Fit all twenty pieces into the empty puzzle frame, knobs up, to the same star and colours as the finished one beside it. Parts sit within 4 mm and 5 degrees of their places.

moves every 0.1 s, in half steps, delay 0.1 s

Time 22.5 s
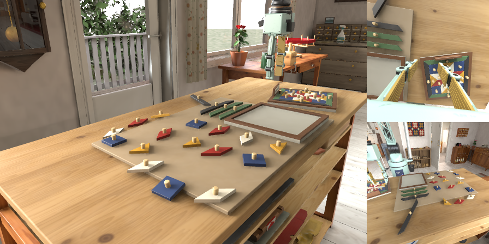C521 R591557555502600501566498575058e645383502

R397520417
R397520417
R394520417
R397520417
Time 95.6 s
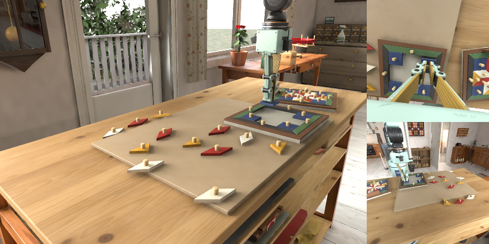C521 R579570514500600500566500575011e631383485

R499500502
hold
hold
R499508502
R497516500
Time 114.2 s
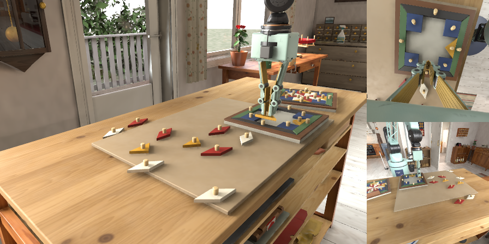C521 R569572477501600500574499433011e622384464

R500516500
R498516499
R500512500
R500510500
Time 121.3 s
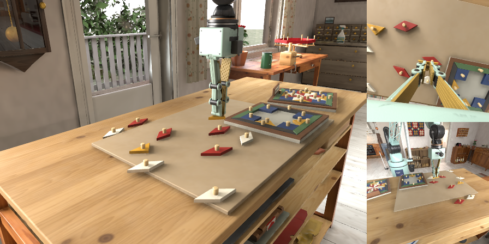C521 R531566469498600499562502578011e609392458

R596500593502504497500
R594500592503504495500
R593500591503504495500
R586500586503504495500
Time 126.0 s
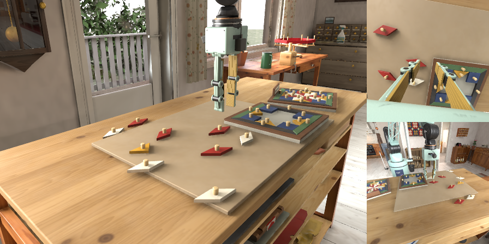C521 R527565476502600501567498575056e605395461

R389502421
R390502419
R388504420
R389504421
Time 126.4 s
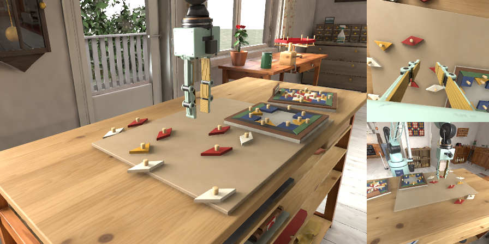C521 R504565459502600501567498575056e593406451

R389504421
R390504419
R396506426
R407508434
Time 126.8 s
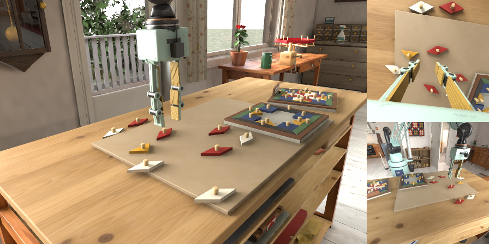C521 R481566443502600501567498575056e580420442

R427518448
R446528462
R470530481
R486524492
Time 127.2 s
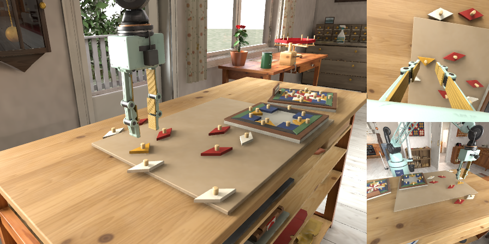C521 R469570434502600501566498575056e572431437

R497514500
hold
hold
hold
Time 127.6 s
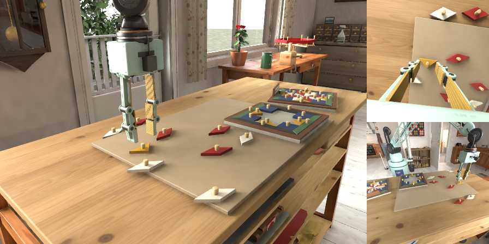C521 R469572434500600500566500575056e572431438

R498500499500502500500
hold
R500500500500500500500
R500502500500500500472
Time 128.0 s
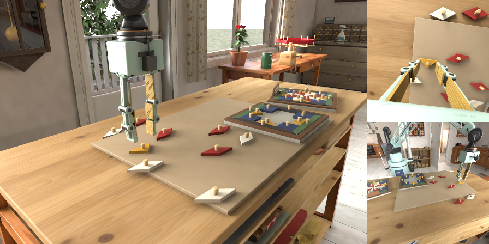C521 R469572434500600500567500574056e572431438

R500510500
R498520499
R498530499
R498534499
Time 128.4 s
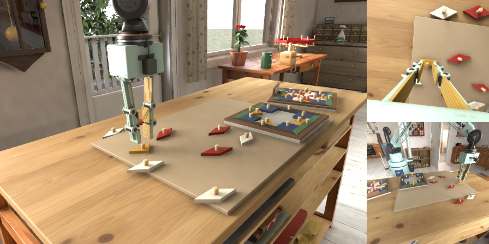C521 R469575434500600500567500574028e571433437

R500528500
R500518500
R500508500
hold
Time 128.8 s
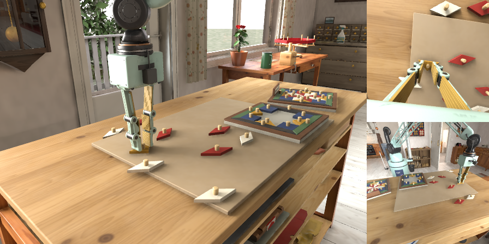C521 R469580434500600500567500574028e570435437

hold
R500500500500500500472
hold
hold
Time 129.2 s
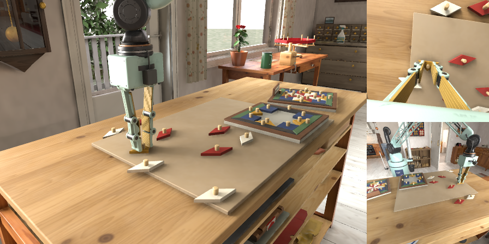C521 R468580434500600500567500574014e570435437

hold
hold
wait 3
R500486500
R500470500
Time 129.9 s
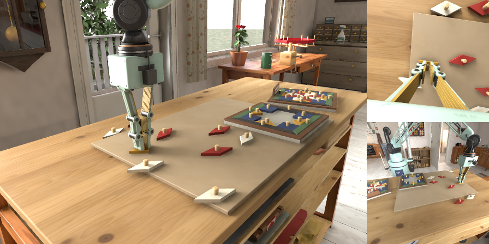C521 R469580434500600500567500574011e570435437

R503452502500502500500
R511444505500504500500
R539448521500514500500
R568460539500524500500
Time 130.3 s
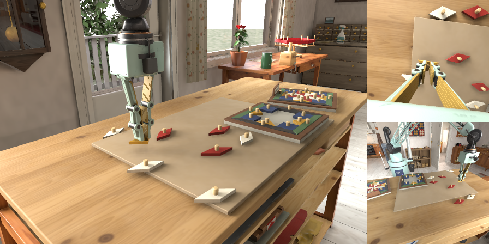C521 R470570435500600500569500572011e575426438

R595476556498534499500
R610490563498538496500
R616500568501542496500
R619500568502542494500
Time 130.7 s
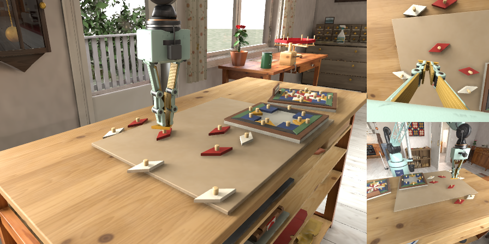C521 R491566447498600499585502553011e589409446

R619500568502542494500
R618500569499542494500
R616500568499542494500
R616500568502542494500
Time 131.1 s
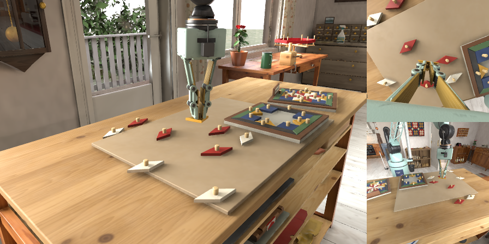C521 R516566461497600499597503524011e603397454

R617500566502542494500
R619500568502540494500
R618500569502540494500
R616500568502542494500
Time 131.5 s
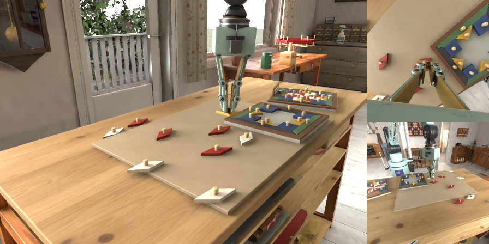C521 R541566475498600499600502494011e616388462

R616500568501542496500
R616500568501542496500
R619502568502542494500
R616500568502542494500
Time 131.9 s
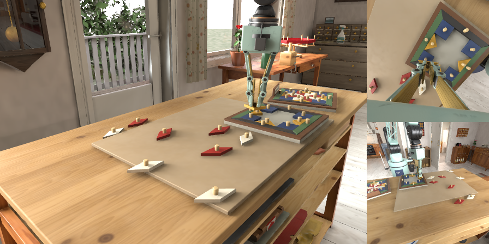C521 R565566489497600499593502463011e629381470

R608502562502538494500
R595502556502534494500
R576510545502528494500
R557514533502520494500
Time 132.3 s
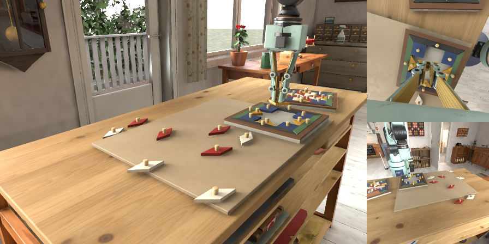C521 R587566501498600499580501440011e639377478

R532518520503512495500
R515518510
R502512504
R499506502501500498500
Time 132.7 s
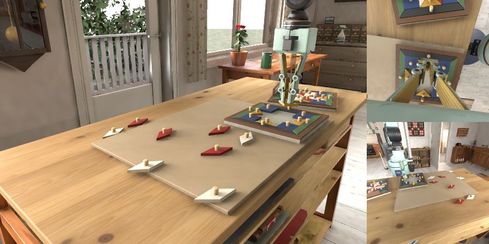C521 R594569505500600500575500434011e638378480

hold
hold
hold
R500508500
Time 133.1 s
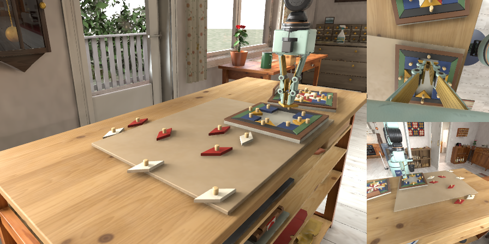C521 R594570505500600500575500434011e638379481

R501516498
R501520498
R501518498
R500516500
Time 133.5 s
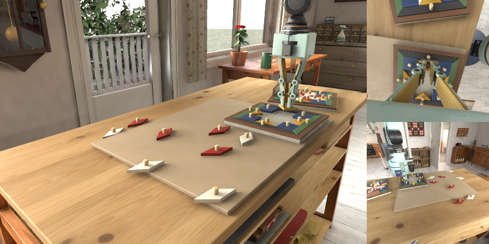C521 R594573505500600500575500434011e635381482

R500514500
R502512501
R502510501
R502508501
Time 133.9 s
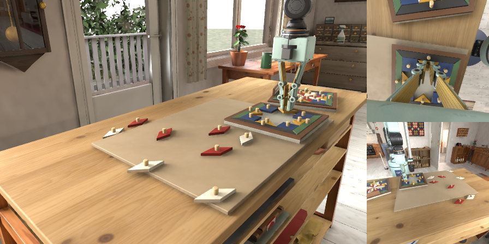C521 R594576505500600500575500434011e633382483

R502504501
R502502504
R502502501
hold
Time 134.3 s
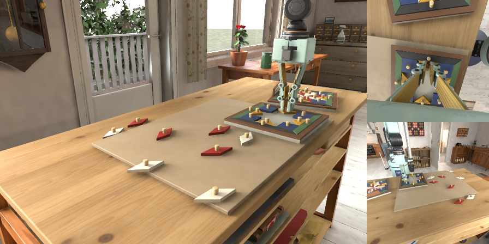C521 R594577505500600500575500434011e632383484

R500500500
hold
hold
R500500500500500500510
hold
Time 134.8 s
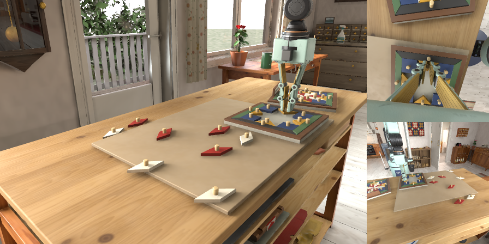C521 R594577505500600500575500434011e632383484

hold
hold
hold
hold
R500488500
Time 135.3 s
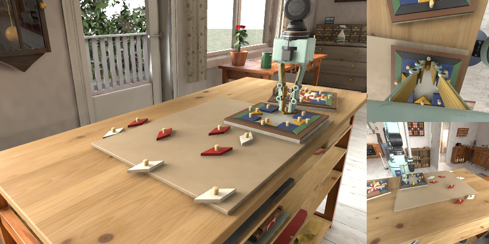C521 R594577505500600500575500434021e632383484

R498474499500500500535
R495458494
R486452482500498500500
R461458458500494500500
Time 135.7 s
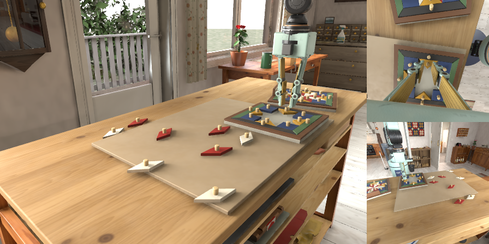C521 R593569504500600500575500434041e638378479

R437474433498490499500
R420492413498488499500
R415498405499486502500
R413502401499486502500
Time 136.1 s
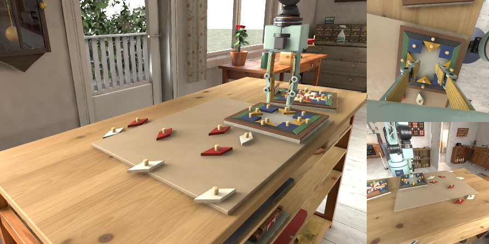C521 R578566487501600501580500440056e633378467

R412502403496486502500
R412502403496486502500
R414502404495486504500
R419504410495488504500
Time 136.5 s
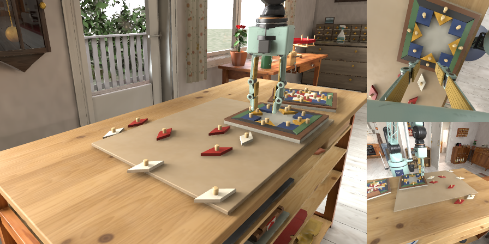C521 R560565467501600502586500449056e623382455

R427508420495488504500
R442518437495490504500
R461526455496494502500
R477528477
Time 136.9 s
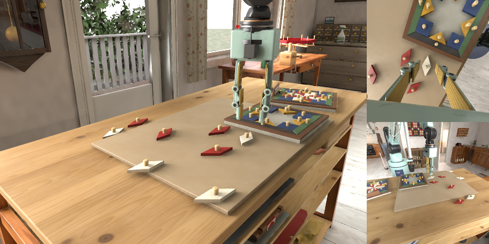C521 R547569454501600502589500455056e614388448

R493522490
R498514499
hold
hold
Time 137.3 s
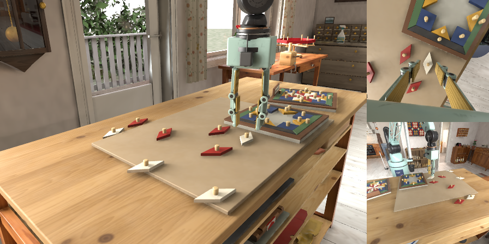C521 R546572452501600500589500455056e612389448

hold
R501510498499500502472
R502520497
R502530497
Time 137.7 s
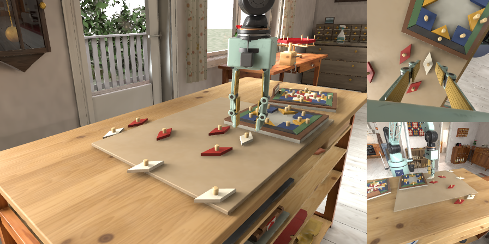C521 R546574452500600500589500455053e611390448

R500532497
R500528500
R500518500
hold
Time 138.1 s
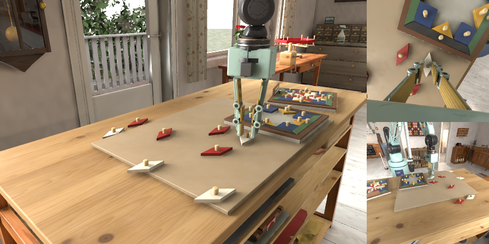C521 R546579452500600500589500455028e607393448

R500502500
R500500500
R500500500500500500472
hold
hold
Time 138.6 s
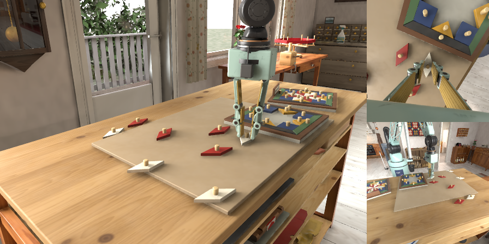C521 R546580452500600500589500455027e607393448

hold
hold
hold
hold
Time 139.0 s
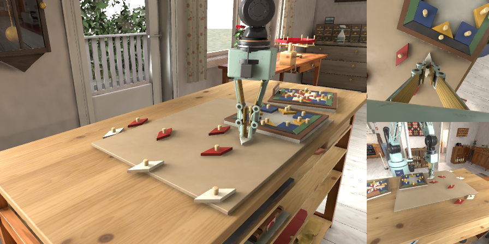C521 R546580452500600500589500455011e607393448

hold
R500488500
R500472500
R502454501500502500500
R506446509501506498500
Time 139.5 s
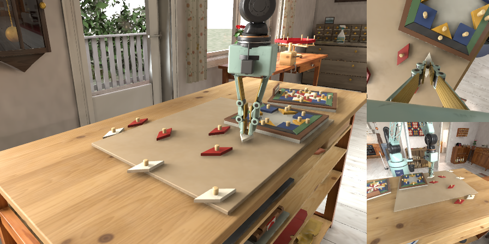C521 R546574452499600500589501454011e611390448

R524448535500518497500
R542460562498534499500
R560478587500546500500
R570494599501552498500
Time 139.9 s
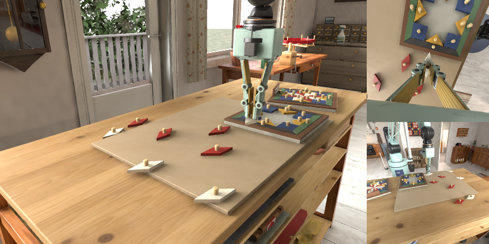C521 R555566464499600499577500436011e621383455

R569502596502552497500
R560504585502546497500
R548508566505538496500
R537512551505528496500
